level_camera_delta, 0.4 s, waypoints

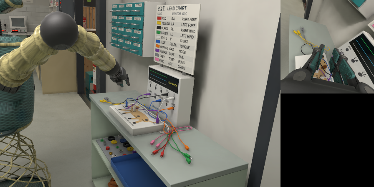R -77 362 1431, 26 53 81, 95 -29 -11, 27. Base. Camera 1328, 1 29 96, 100 -4 0

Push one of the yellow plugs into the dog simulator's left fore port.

R429497550492447507500 B500500500
